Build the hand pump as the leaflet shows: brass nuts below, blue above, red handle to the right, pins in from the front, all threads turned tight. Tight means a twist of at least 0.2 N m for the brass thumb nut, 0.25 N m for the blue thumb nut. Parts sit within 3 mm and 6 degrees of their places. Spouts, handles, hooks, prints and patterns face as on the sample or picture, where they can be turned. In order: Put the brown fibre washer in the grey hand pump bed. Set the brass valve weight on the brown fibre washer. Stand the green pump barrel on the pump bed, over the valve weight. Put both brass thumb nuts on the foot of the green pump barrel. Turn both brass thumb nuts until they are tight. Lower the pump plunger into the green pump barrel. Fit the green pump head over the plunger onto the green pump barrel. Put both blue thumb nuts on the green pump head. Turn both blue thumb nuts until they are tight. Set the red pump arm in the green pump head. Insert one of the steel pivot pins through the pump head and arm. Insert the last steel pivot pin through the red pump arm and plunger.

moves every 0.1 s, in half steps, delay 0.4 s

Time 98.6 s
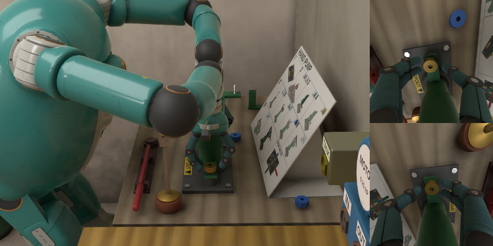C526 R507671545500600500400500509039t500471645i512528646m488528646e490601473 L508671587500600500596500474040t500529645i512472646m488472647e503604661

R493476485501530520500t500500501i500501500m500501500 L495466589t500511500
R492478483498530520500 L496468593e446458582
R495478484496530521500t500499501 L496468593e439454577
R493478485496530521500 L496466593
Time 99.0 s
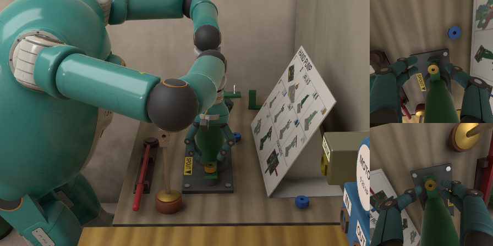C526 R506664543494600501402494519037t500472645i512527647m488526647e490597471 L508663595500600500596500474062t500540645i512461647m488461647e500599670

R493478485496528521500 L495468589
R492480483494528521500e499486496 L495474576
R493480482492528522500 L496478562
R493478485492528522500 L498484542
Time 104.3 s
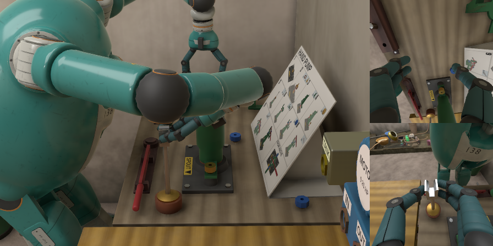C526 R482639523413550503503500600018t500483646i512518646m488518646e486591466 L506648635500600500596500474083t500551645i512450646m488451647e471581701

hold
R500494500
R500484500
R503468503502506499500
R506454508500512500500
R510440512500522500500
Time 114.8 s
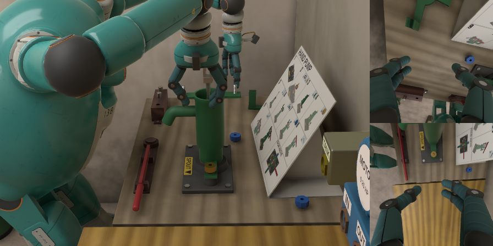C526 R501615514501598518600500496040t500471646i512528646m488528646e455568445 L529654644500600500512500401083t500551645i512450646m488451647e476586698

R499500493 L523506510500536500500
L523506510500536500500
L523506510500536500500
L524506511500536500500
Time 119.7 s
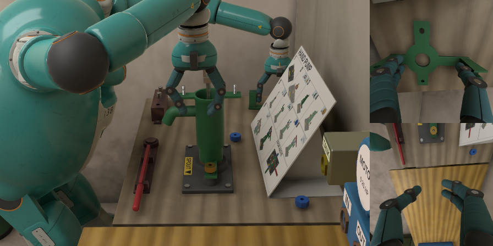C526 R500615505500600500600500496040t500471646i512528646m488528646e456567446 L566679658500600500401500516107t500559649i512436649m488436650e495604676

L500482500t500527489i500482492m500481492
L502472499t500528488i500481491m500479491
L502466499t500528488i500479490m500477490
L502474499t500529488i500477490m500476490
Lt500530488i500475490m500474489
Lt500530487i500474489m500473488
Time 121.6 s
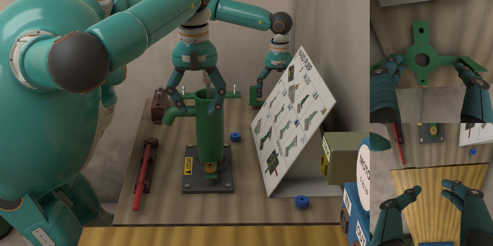C526 R500615506500600500600500496040t500471646i512528646m488528646e456567446 L566675658500600500401500516103t500555648i512435649m488436649e495602677

L479458499499490498500t500546481i500463480m500462478
L466440496499484498500t500547480i500462479m500461477
L455424495500478500500m500460477
L447412494500474500500t500546479i500462478m500460476
L444406494500472500500
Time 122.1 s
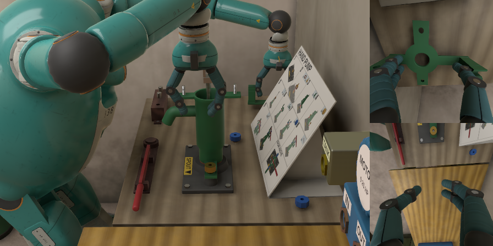C526 R500615506500600500600500496040t500471646i512528646m488528646e456567446 L564672658500600500401500513101t500553649i512435648m488435648e494601679

L444404494500472500500t500546478i500462477
L442406495500474500500i500462477m500460476
L441404494499474498500i500461476
L441406494500472500500
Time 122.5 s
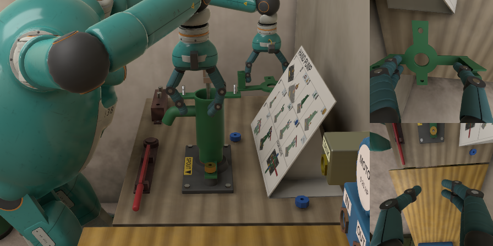C526 R500615506500600500600500496040t500471646i512528646m488528646e456567446 L554657657500600500400500495105t500555650i512433648m488433648e488593688

L444404494500472500500e467454519
Re497496500 L444404494500472500500t500547478i500461476e464452516
L442404492500472500500
L444402494499474498500
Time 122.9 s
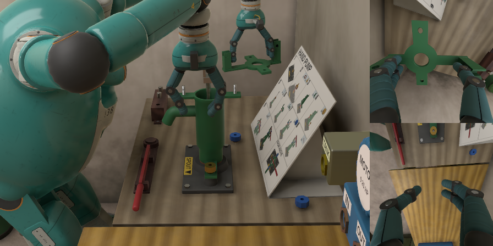C526 R500615506500600500600500496040t500471646i512528646m488528646e456567446 L542637656500600500403500475105t500554650i512433648m488433648e479583696

L442410492498474501500
R499500498 L447410489500472500500
L451416481500472500500
L457434463500474500500m500461476
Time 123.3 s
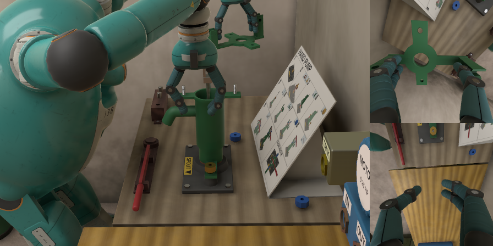C526 R500615506500600500600500496040t500471646i512528646m488528646e456566446 L529617655500600500411500454106t500556650i512432648m488432648e471574700

L468452441500474500500
L480472418500472500500t500545478
L488486402499472498500e553484457
L493492395499474498500e554476449
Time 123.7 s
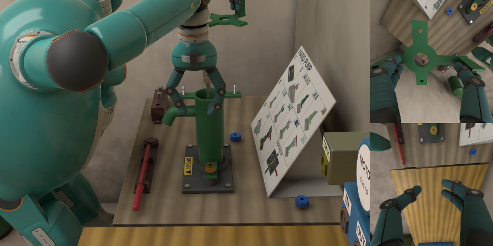C526 R500615506500600500600500496040t500471646i512528646m488528646e456567446 L518600652500600500423500436106t500556650i512432648m488432648e466568701

L491492394500474500500i500461475e550468444
L491494394500472500500e552472437
L491492394499472498500e552474430
L490494395499474498500i500460475e549478427
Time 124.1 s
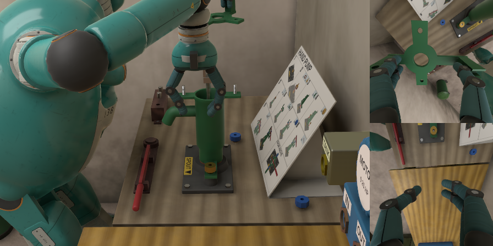C526 R500615505500600500600500496040t500471646i512528646m488528646e456567446 L513596634500600500438500422106t500555650i512432648m488432648e474565695

L491492397499474498500m500462476e544476421
L491494397500472500500
L490494395500472500500
L491494397499474498500
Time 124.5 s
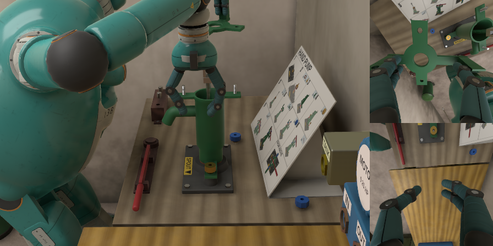C526 R500615505500600500600500496040t500471646i512528646m488528646e456567446 L511596611500600500456500410105t500555650i512432647m488432648e486559681

L492498401499474498500i500459474
L492504419500476500500m500461476
L493510437500480500500e507488445
L495512463499484498500
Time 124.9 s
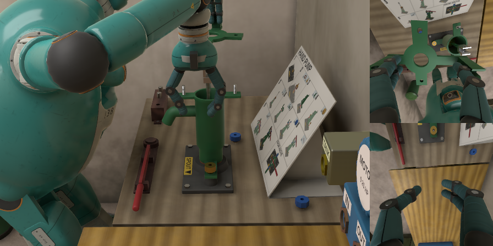C526 R500615505500600500600500496040t500471646i512528646m488528646e456567446 L509596588500600500476500403105t500554650i512432647m488432648e495555663

L499510483499490498500
L499506496i500459474
Lm500461476
L498494501
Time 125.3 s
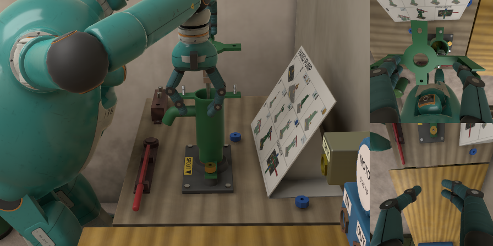C526 R500615505500600500600500496040t500471646i512528646m488528646e456567446 L508599571500600500493500400105t500554650i512432647m488432647e499553646

hold
hold
L499494498
L499494486
L500494472498500501500
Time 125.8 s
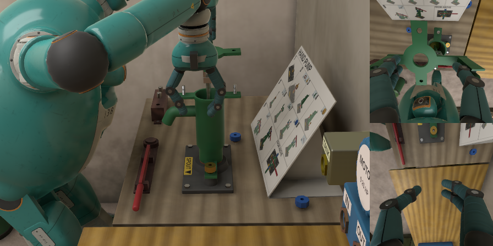C526 R500615505500600500600500496040t500471646i512528646m488528646e456567446 L507601570500600499496499400105t500553650i512431647m488431647e499553645

L499496457
L498498450497502503500
L497502461
L499508480497500500500
L499514493m500461476
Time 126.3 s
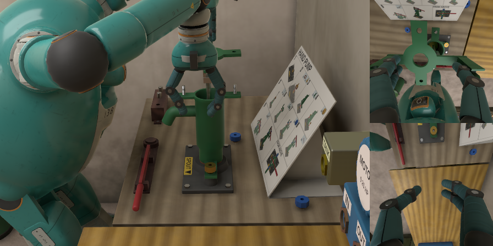C526 R500615505500600500600500496040t500471646i512528646m488528646e456567446 L507601567500600498496498400105t500553650i512431647m488431647e500553642

L498520501m500461475
L498526501
L500530500
L500532500
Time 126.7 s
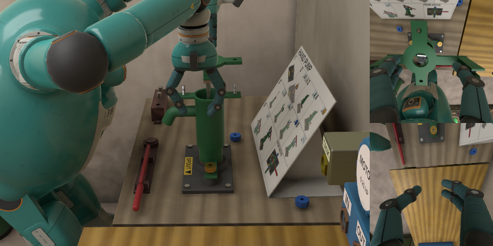C526 R500615505500600500600500496040t500471646i512528646m488528646e456567446 L507603559499600496495496400105t500553650i512431647m488431647e501555636

L500528500
L498520501
L498512501
L500506500
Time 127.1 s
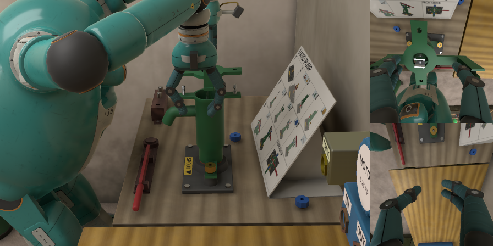C526 R500615505500600500600500496040t500471646i512528646m488528646e456567446 L507610559499600495496495400105t500553650i512431647m488431647e503558636

L500504500
Lt500548478
hold
hold
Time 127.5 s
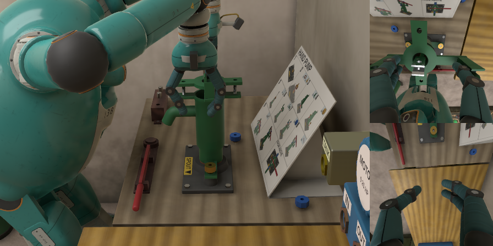C526 R500615505500600500600500496040t500471646i512528646m488528646e456567446 L507616559499600495495495400105t500553650i512431647m488431647e504561637

Lt500546477
L497494500
L496496501
L496502501t500548478
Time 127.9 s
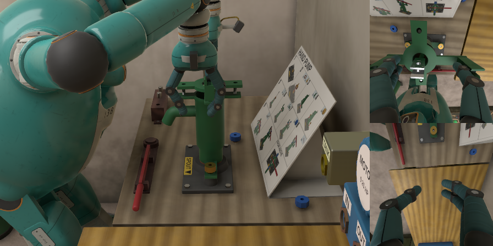C526 R500615505500600500600500496040t500471646i512528646m488528646e456567446 L507618559499600495496495400107t500554651i512430647m488431647e504562637

L496506501t500549478
L496510501t500550478
L497512500
L497512500t500548477
L497510500
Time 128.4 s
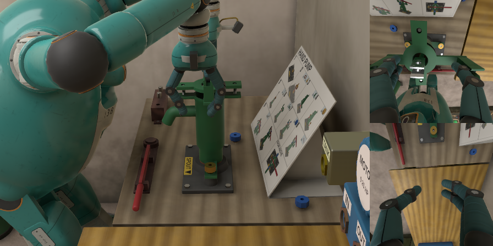C526 R500615505500600500600500496040t500471646i512528646m488528646e456567446 L507619559499600495495495400104t500552650i512431647m488431647e504562637

L497506500t500547477
L496506501503500500500e497492497
Li500461474m500461475e497492497
hold
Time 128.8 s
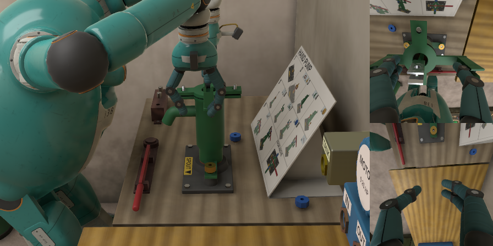C526 R500615505500600500600500496040t500471646i512528646m488528646e456567446 L507622559499600495495495400107t500554651i512431647m488431647e505564637

Li500461475
hold
hold
L497506505t500520492i500493495m500492495
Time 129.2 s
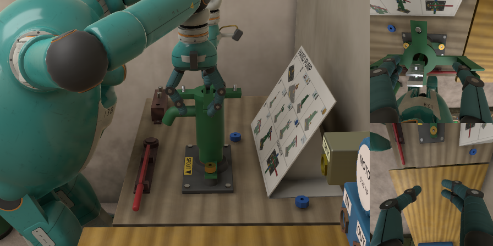C526 R500615505500600500600500496040t500471646i512528646m488528646e456567446 L507623559499600495495495400106t500554650i512431647m488431647e504563637

L496506508t500514494i500501498m500501498
L496506511t500512495i500504499m500503499
L498504510t500510496m500499499
L496504508t500495500i500509501m500508501
Lt500481499i500518501m500517501
Lt500481500i500516501
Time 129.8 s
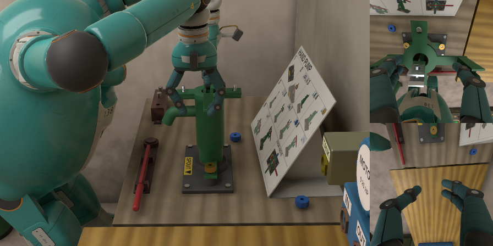C526 R500616505500600500600500496040t500471646i512528646m488528646e456567446 L507623559499600496495496400101t500554649i512436647m488436647e505563637

Lt500511498i500492499m500493498
Lm500486498
Li500485498
Lm500492498
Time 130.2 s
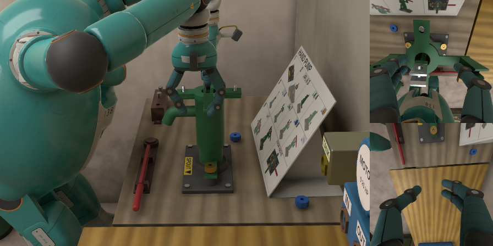C526 R500615505500600500600500496040t500471646i512528646m488528646e456567446 L506623560499600497495497400089t500552647i512446648m488446648e504563638

Lt500504499i500494498m500493498
L501500504i500493498m500492498
Li500492498m500491498
Lt500506499i500491498m500490498
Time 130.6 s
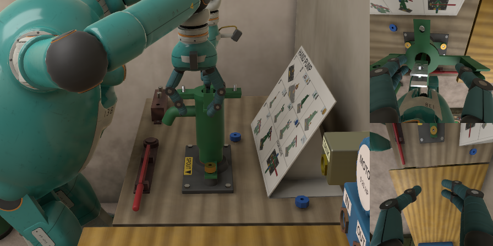C526 R500615505500600500600500496040t500471646i512528646m488528646e456567446 L506624560499600496495496400100t500560646i512443648m488443648e504564638

Li500490497m500489497
Lt500505499i500492498m500492498
R501502502500496500500 L501496504t500496499i500500499m500500499
R504504499500492500500 L501490504t500495499i500502499m500502499
R510508497500486500500 L501476504i500502499m500502499
R516512495500478500500 L501464504t500497500i500503499m500503499
R522518492500472500500 L502454506t500493501i500505500m500505500
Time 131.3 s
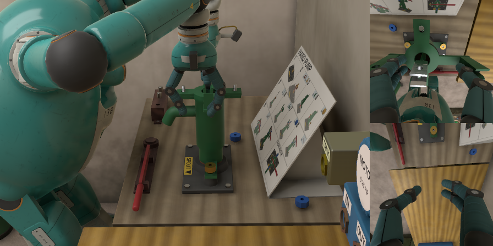C526 R500615505500600500600500496040t500471646i512528646m488528646e456567446 L506623560499600496495496400100t500559646i512443648m488443648e504564638

R525520490500466500500 L506448508t500478499i500515500m500515500
R525522490499462498500 L517454517500496500500t500472497i500520499m500520499
R528522490499462498500 L531464526500494500500t500466493i500527497m500527497
R528524490500464500500 L549478538500490500500t500512500i500501500m500501500
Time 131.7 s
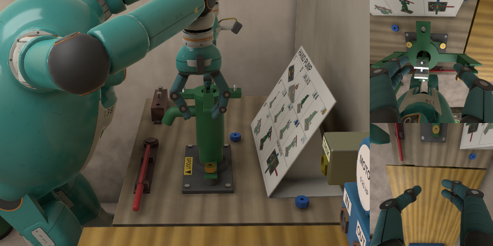C526 R503618504500600500600500510040t500471646i512528646m488528646e456568446 L506618561499600496495496400089t500554646i512448647m488448647e504561638

R527522489500464500500 L565490548501488502500t500513502i500501500m500501500
R527522489499462498500 L566504557503486500500t500508503i500501501m500500501
R528522490499462498500 L559514560502484499500t500487498i500508499m500507499
R527522489500464500500 L542532559502484499500t500472493i500517496m500517496
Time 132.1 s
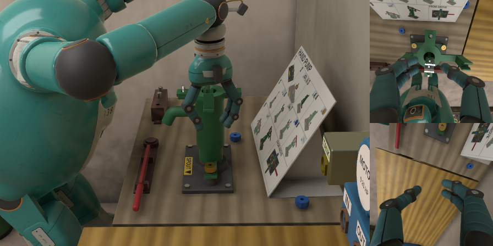C526 R508623502500600500593500537040t500471646i512528646m488528646e459570446 L512608565499600496499496400036t500523642i512470646m488470646e502558641

R527522489500464500500 L527552553502484499500t500496500i500502500m500502500
R527522491499462498500 L511572545502484499500t500494500i500505500m500506500
R526522494499462498500 L501586540502484499500t500510503i500494502m500494502e499532537
R527524496500464500500e516506507 L496592537503484500500e498532532
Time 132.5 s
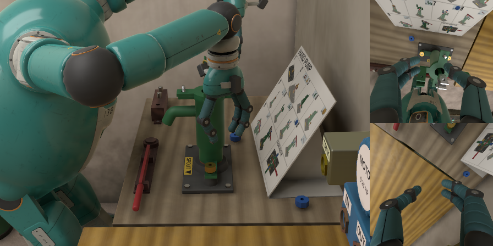C526 R514628500500600500579500561040t500471646i512528646m488528646e461573447 L525610577500600497510497401042t500530645i512472646m488471646e502560649

R527524499498464501500 L495592535501486502500i500495501e498536532
R525524503499462498500 L495588532500486500500t500503501
R525526506499462498500 L495586532502486499500
R527524504500464500500 L497580531502486499500
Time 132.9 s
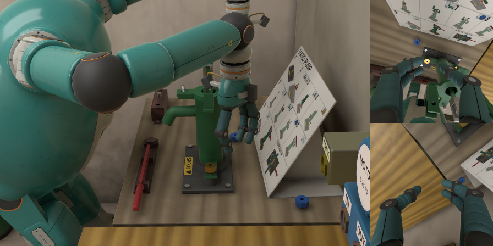C526 R520633498500600500559500581040t500471646i512528646m488528646e464576448 L527627587500600498522498402032t500525644i512475646m488475646e501567658

R526524507500462500500 L495578529500486500500
R526526507499462498500 L495576529500488500500
R526526507499464498500 L495576529500488500500
R525526506500464500500 L496570527501488502500
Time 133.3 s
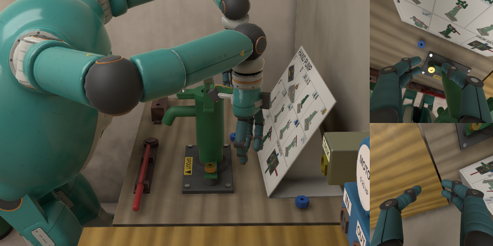C526 R526638499500600500534500594040t500471646i512528646m488528646e468579450 L526646595500600499532499405040t500529645i512472647m488472646e501575664

R527524504500462500500 L498562523503490500500e498524507
R527524504500462500500 L498546517502492499500e498514504
R525526506499462498500 L499528511
R525526506499464498500 L498516507500498500500
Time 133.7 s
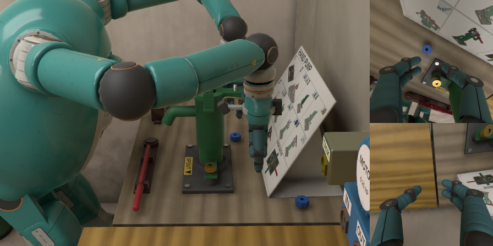C526 R532644500500600500506500600040t500471646i512528646m488528646e473583453 L525663601500600499542499409041t500529646i512472647m488472646e500583669

R526524507500464500500
R526524507500462500500
R525526508499462498500
R524524511499464498500 L500500500
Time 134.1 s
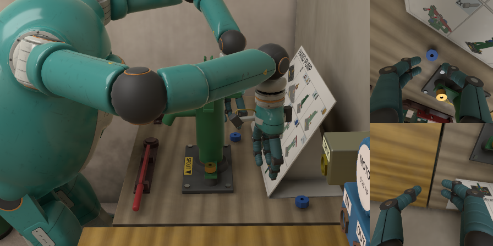C526 R537650501500600500477500597040t500471646i512528646m488528646e477586456 L525672604500600500546500411041t500529646i512472647m488472646e500587670

R524524514500464500500
R521524516500462500500e519508521
R519524521500462500500
R520520522499464498500
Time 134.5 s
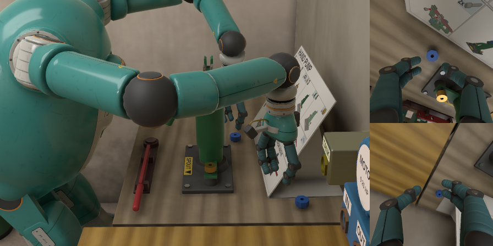C526 R543655503500600500451500587040t500471646i512528646m488528646e481590460 L525672604500600500546500411041t500529646i512472647m488472646e500588671

R520520522499464498500
R519522521500464500500
R519522521500462500500
R520522522500462500500
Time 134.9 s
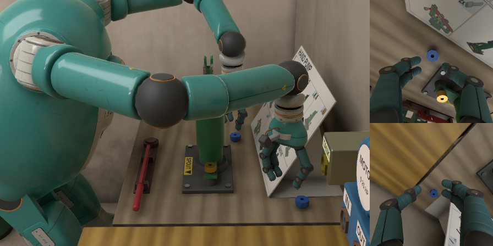C526 R548660507500600500428500570040t500471646i512528646m488528646e486593465 L525672604500600500546500411041t500529646i512472647m488472646e500588671

R520522522500464500500
R519522521499464498500
R519522521500462497500
R518522519500464500500
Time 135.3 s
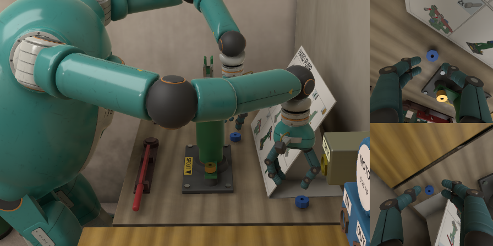C526 R552665511500600500412500547040t500471646i512528646m488528646e489596471 L525672604500600500546500411041t500529646i512472647m488472646e500588671

R517520517500470500500
R513514516500476500500
R508510509500484500500
R505504503
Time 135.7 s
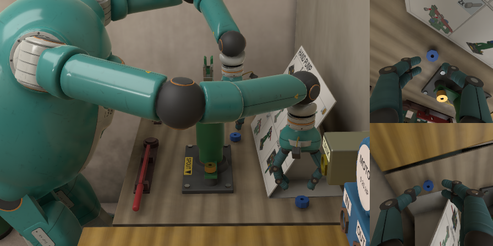C526 R556670516500600500402500520040t500471646i512528646m488528646e493599477 L525672604500600500546500411041t500529646i512472647m488472646e500588671

R501502502
hold
hold
hold
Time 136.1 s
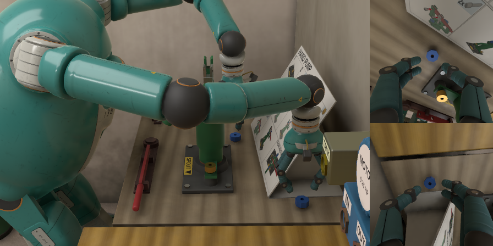C526 R559673519499600500400499505040t500471646i512528646m488528646e495602482 L525672604500600500546500411041t500529646i512472647m488472646e500588671

R501506502500498500500 L504506499
R504514505 L508512501
R505526506500500500500e503506513 L508526501
R505536503 L508536501
R504538502 L506540501
R500538500 L503538500
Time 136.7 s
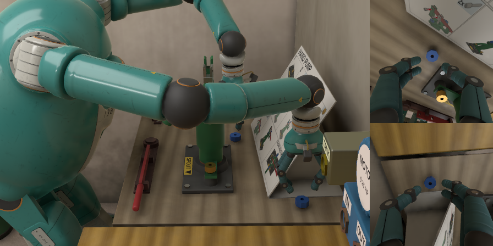C526 R559673519500600500400500504040t500471646i512528646m488528646e495602482 L525672604500600500546500411041t500529646i512472647m488472646e500588670

R500524500 L500526500
R500514500 L498516501
R500506500
hold
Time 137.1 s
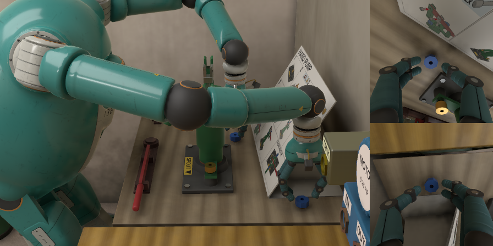C526 R560680520499600500400499504040t500471646i512528646m488528646e496605485 L527679604500600500546500411041t500529646i512472647m488472646e501592669

hold
Rt500505500i500496500m500496500 Lt500496500i500504500m500504500
Rt500506500i500495500m500495500 Lt500495500i500505500
Lt500495500i500505500m500504500
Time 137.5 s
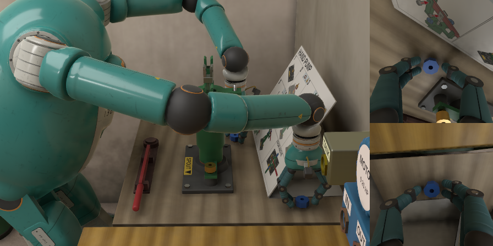C526 R560684520500600500400500504040t500471646i512528646m488528646e496607486 L527683605500600500546500411041t500529646i512472647m488472646e501595668

Rt500506500i500495500m500495500 Lt500495500i500505500m500504500
Rt500506500i500495500m500495500 Lt500495500i500505500m500504500
Rt500506500m500495500 Lt500495500i500505500m500504500
Rt500502499i500499500m500499500 Lt500499500i500501500m500504500
Rt500505498i500497499m500497499 Lt500499499m500500501
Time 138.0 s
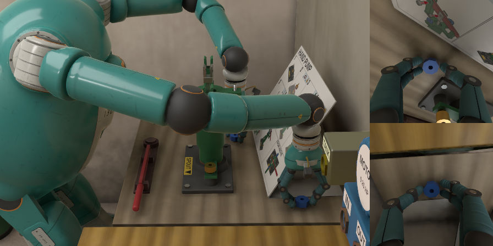C526 R560684520500600500400500504031t500476646i512524646m488524646e496607486 L527683604500600500546500411033t500525645i512476647m488476646e501595668

Rt500509496i500494498m500494498 Lt500494498i500504498m500502499
Rt500512495i500491497m500491497 Lt500490497i500507498m500505498
Rt500511496 Lt500491497
Rm500491497
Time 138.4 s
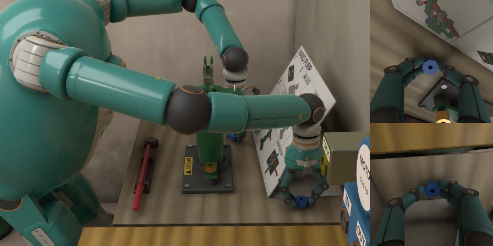C526 R560684520500600500400500504026t500479646i512522647m488522647e496607486 L527683604500600500546500411027t500522646i512478647m488479646e501595668

Lt500493498
Li500507498
hold
hold
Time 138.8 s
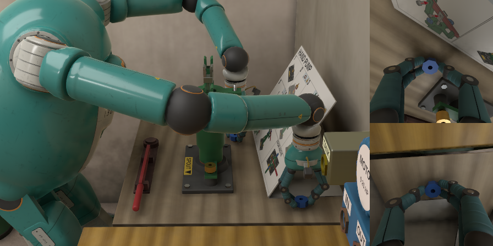C526 R560684520500600500400500504023t500481645i512521646m488522647e496607486 L527683604500600500546500411025t500521645i512479647m488479646e501595668

R500494500 L500494500
R497484500500502500500 L500486497
R487466500500506500500 L501470494500502500500
R473452499500512500500 L500452490500506500500
